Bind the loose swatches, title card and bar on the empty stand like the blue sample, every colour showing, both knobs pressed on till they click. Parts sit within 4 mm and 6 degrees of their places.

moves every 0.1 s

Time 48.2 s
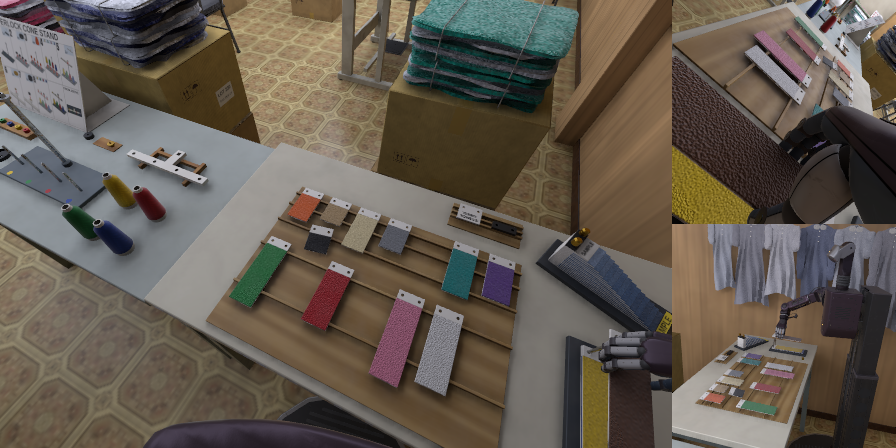C554 R618634275500600500410500543054t514506604i518572605m504572605r490572602l477568592e615559215 E515554

hold
hold
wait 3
R498500501
hold
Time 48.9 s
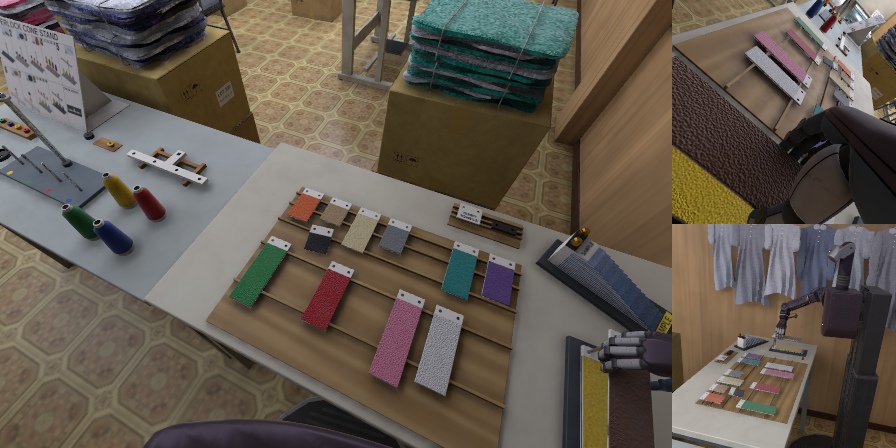C554 R618634275500600500410500543054t514506604i518572605m504572605r490572602l477568592e615559215 E515554

R499499501
hold
hold
R504500498499499500500t499513499r499498500
R507501497499497501500
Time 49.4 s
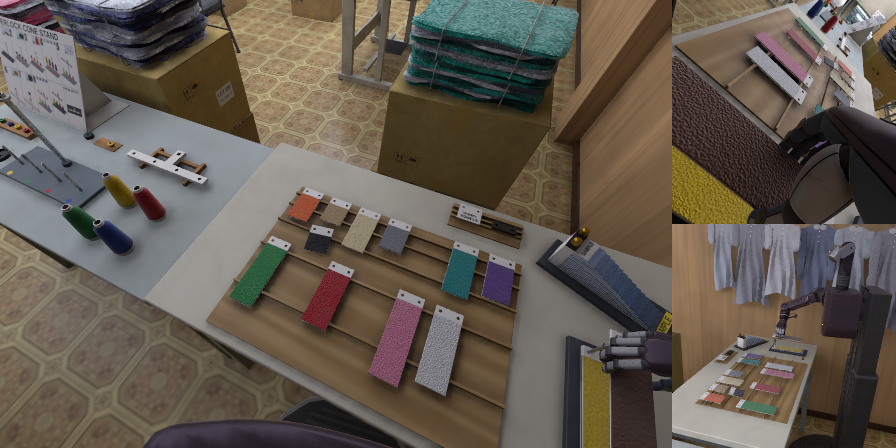C554 R619634274500600499409501542054t513505604i518572605m504572605r489572602l477568592e615560216 E515554

R507501497
R504502498499498500500
R501504499
R499506499
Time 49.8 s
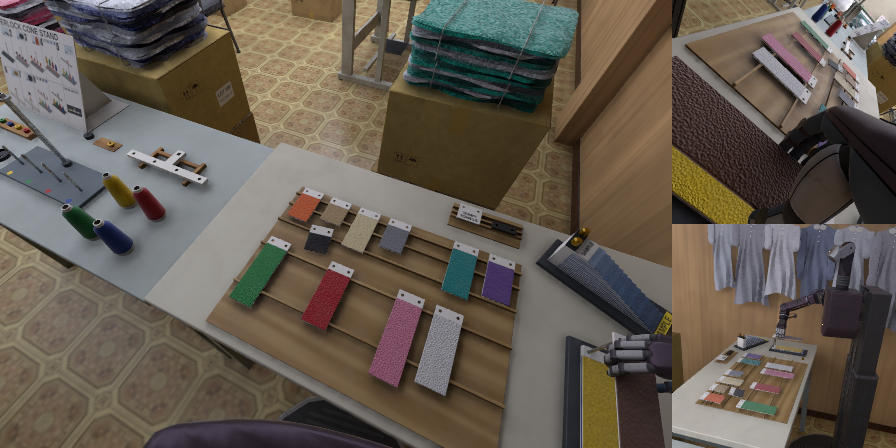C554 R621636274500600498408500540054t513505604i518572605m504572605r488571602l477568592e615562217 E515554

R499506500
R499506500
hold
hold
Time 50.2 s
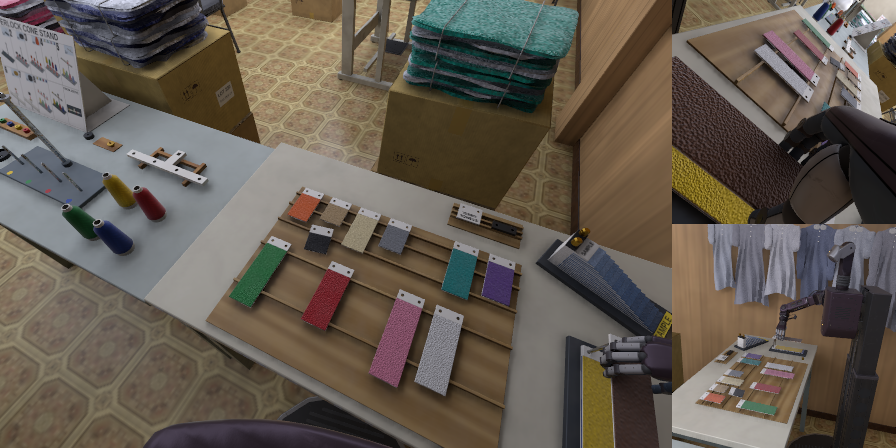C554 R621638274500600498408500540054t513505604i518572605m504572605r488571602l477568592e614564217 E515554

hold
R499503500
R499507500
R499513500
R499517501
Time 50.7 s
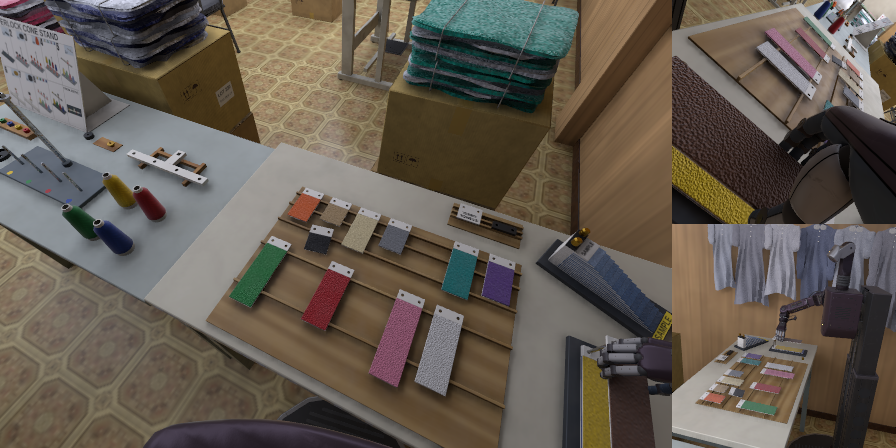C554 R621640274500600498408501540054t513505604i518572605m504572605r488571602l477568592e614566218 E515554

R499520501
R499521500
R499522500
R499522500
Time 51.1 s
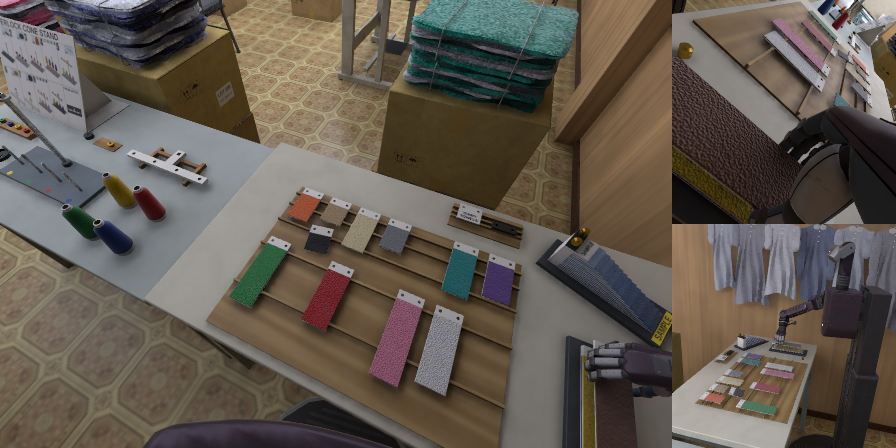C554 R621649274500600498408500540054t513505604i518572605m504572605r488571602l477568592e612573220 E515554

R499518500
R499513500
R499507500
hold
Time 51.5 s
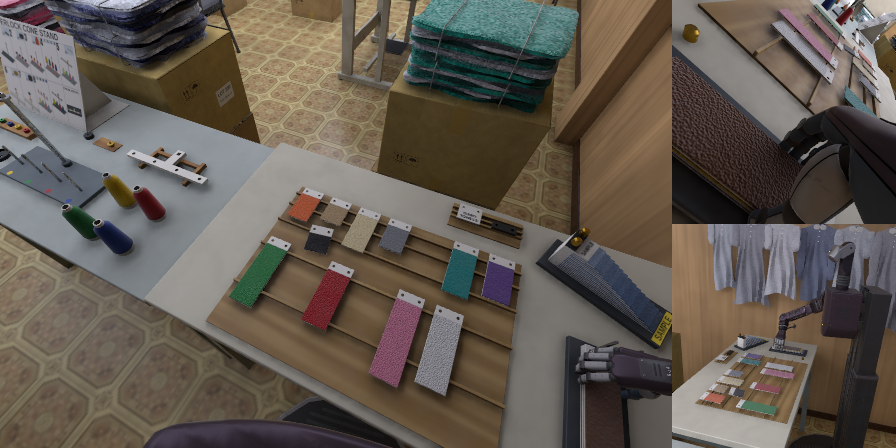C554 R621655274500600498408500540054t513505604i518572605m504572605r488571602l477568592e611578222 E515554

hold
Rt500510500i499495500m500497500
R499499500t500503500i500498500m500499500r500499500
R499498500t500499500i500501500m500501500r500501500l500501500
R499496500t500497500i500503500m500503500r500504500l500504500
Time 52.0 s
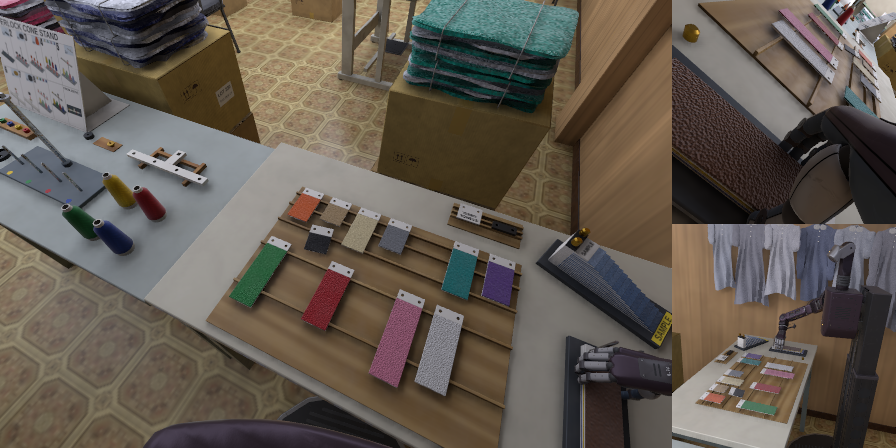C554 R621654274500600498408501540057t513504604i518573605m504572605r488572602l477568592e611578221 E515554

R498491501t500495500i500505500m500505500r500506500
R495487502t500489500i500511500m500512500r500511500l500513497
R483486506500501500500t500491500m500510500r501509500
R469487510t500496500r501507500
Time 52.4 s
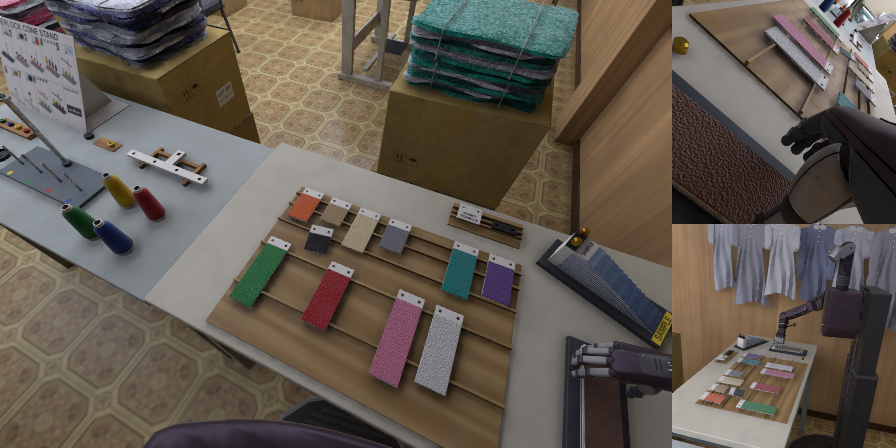C554 R617650275500600498409501541078t513493604i518584605m504584605r489583602l476581589e612574220 E515554

R456489515l500504498e504485496
R448491517r500501500e502491498
R445494519e500499501
R444497519501501501500
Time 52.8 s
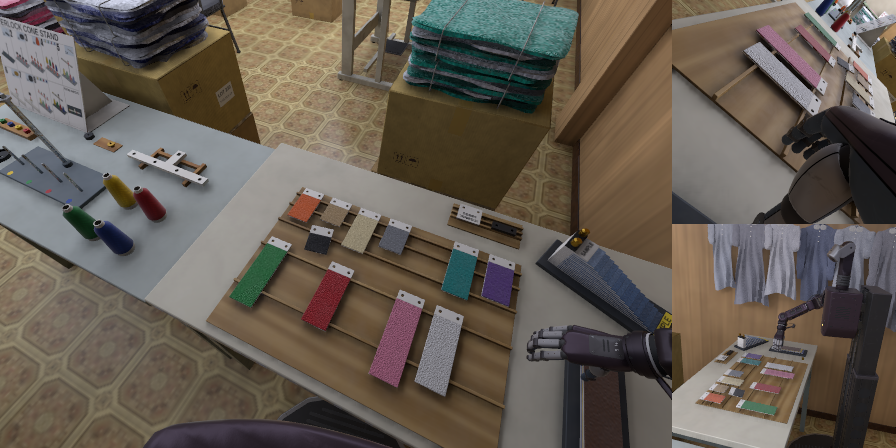C554 R597647282500600498409501541077t513495605i518584605m504584605r489585602l476584588e613571218 E515554

R444498519
R444498519501501500500
R444499519
R445500519
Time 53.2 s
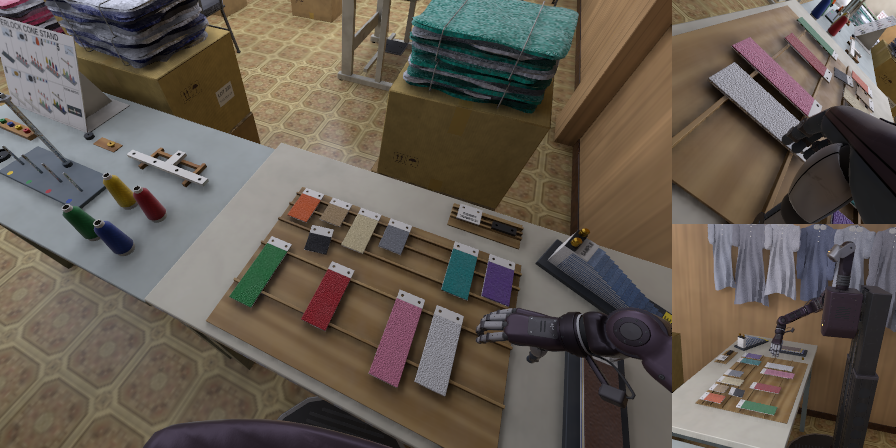C554 R576647289500600499409501542077t513495605i518584605m504584605r489585602l476584588e611577222 E515554

R445501519501501501500
R444502519
R445503519501501500500
R445505519
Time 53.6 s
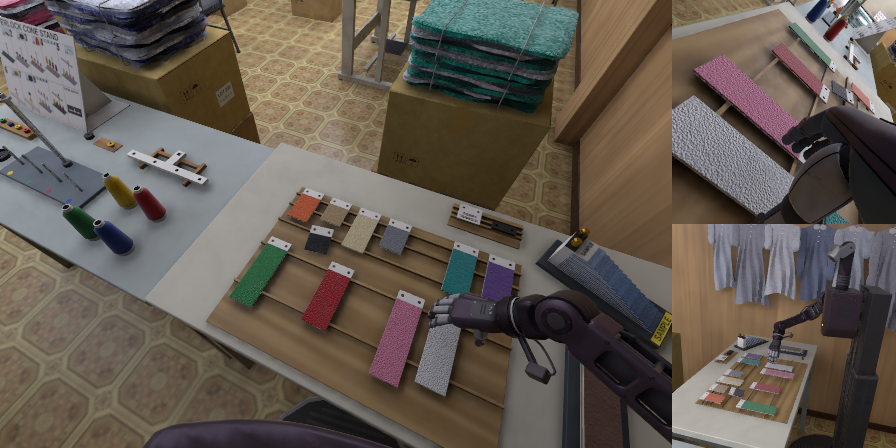C554 R554648297500600499410500543077t513495605i518584605m504584605r489585602l476584588e606589230 E515554

R446508518
R449510517501501500500
R460512513
R473512508
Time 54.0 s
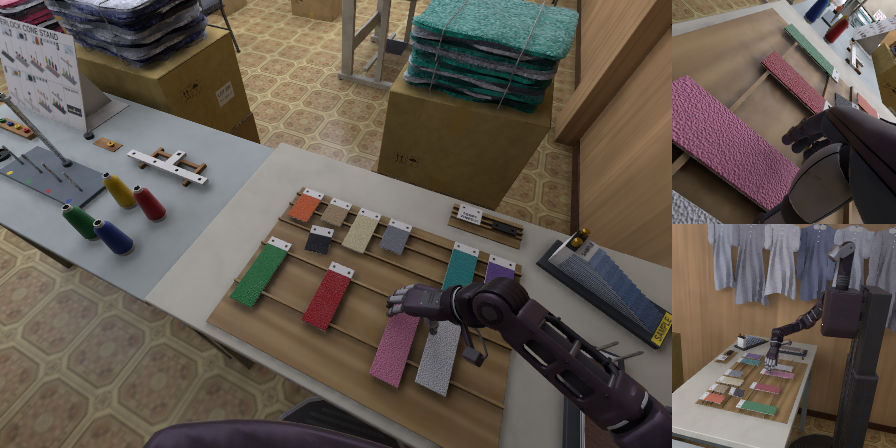C554 R536652303500600500410500544077t513495605i518584605m504584605r489585602l476584588e596600240 E515554

R487509504
hold
R499500500
hold
hold
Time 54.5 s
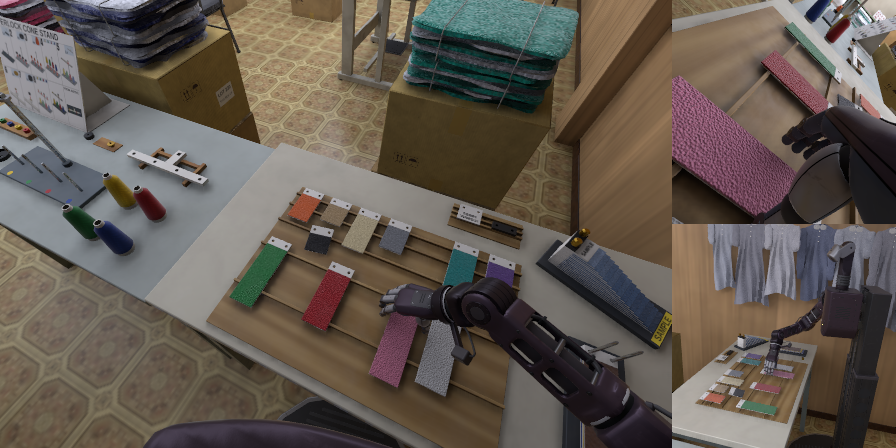C554 R534654303500600500410500544077t513495605i518584605m504584605r489585602l476584588e593603241 E515554

R499507500t499512500i500488500m500488500r500488500l500495503
R499512500
R499511500i500489500m500489500r500489500l501494503
Rt500501500i500501500m500499500l501492502
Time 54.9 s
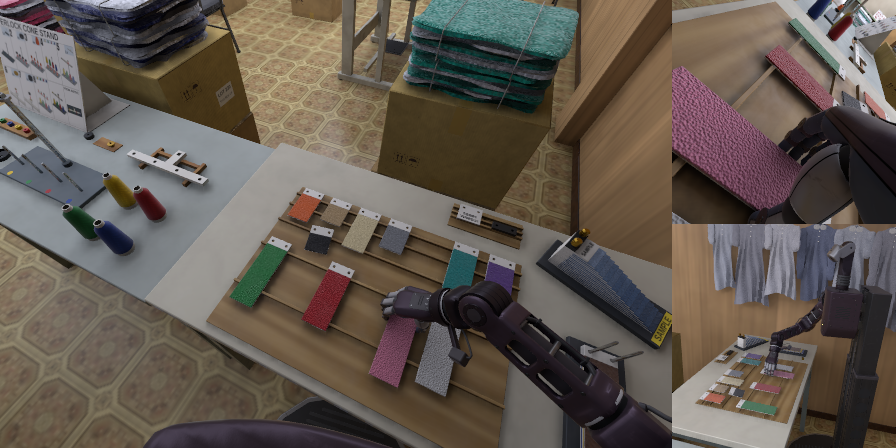C554 R534657303500600500410500544056t512504605i518573605m504573605r489573602l477578591e593604241 E515554

Rt501506500i500498500m500499500r500499500l500492502
Rt501511500i500496500m500498500
Rr500499500
Rt500512500i500494500m500495500l500498500
Rr501498500
Ri500493500l500498500
Rt500511499
hold
Rr500498500
hold
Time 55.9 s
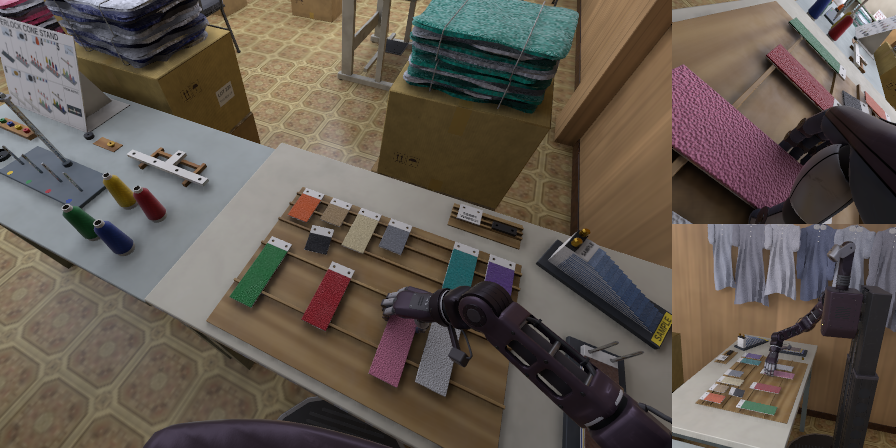C554 R534657303500600500410500544054t513506605i518572606m504573606r490573602l476569592e593604241 E515554

hold
R499501499
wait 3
R502489499
R508477497
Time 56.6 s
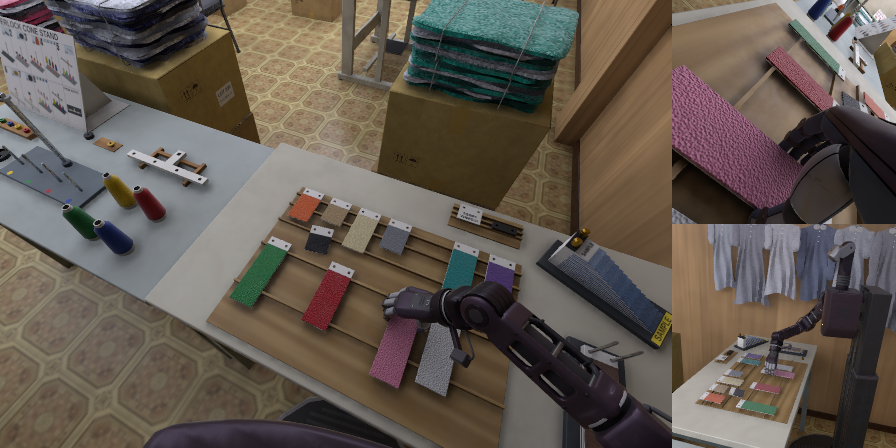C554 R535655303500600500410500544054t513506605i518572606m504573606r490573602l476569592e593603241 E515554

R522467493
R536465487
R547469484
R552475482
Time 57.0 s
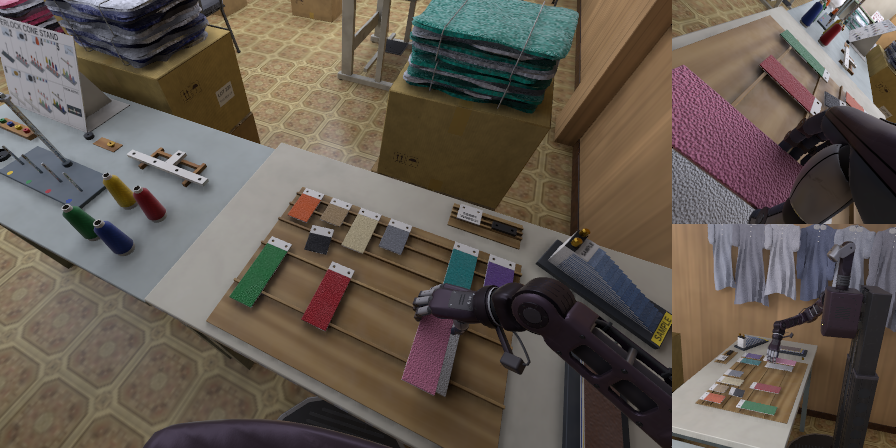C554 R550642298500600501410500544054t513506605i518572606m504573606r490573602l476569592e603592235 E515554

R555480481
R555484481
R556487481
R556488481
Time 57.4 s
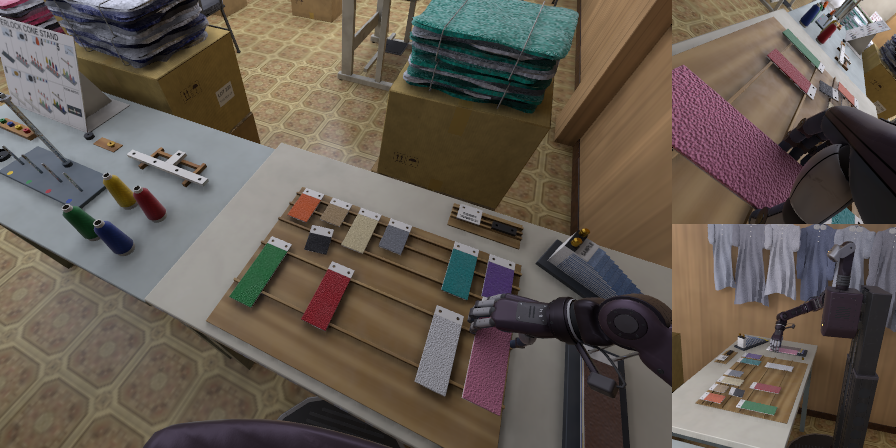C554 R572636290500600501410500544054t513506605i518572606m504573606r490573602l476569592e612575223 E515554

R557490481
R557492481
R557494481
R557495481
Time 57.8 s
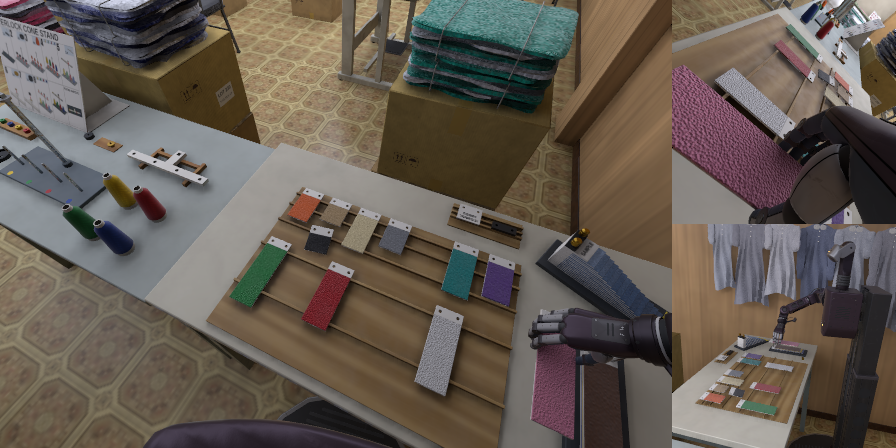C554 R595633283500600501410500544054t513506605i518572606m504573606r490573602l476569592e615561216 E515554

R557497480t501512500i499494500m500496499r499498500
R554500481500499500500
R544503485
R531506489
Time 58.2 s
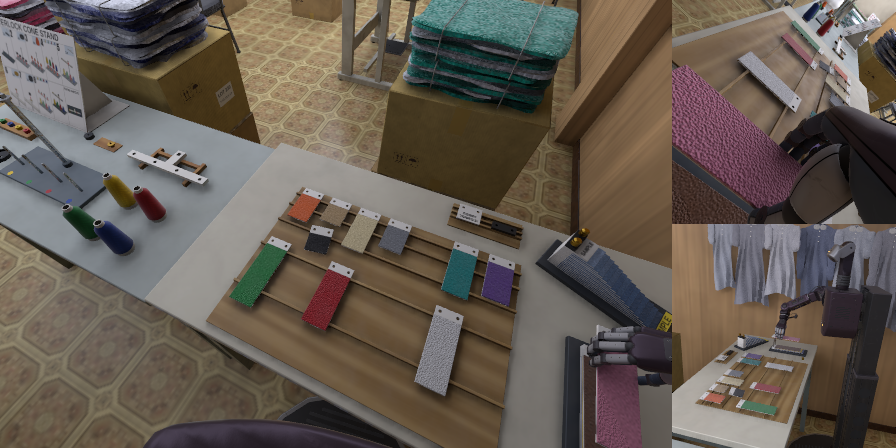C554 R615634276499600501410499543054t513506605i517572606m503572605r489573602l476569592e615557215 E515554

R516505494
hold
hold
hold
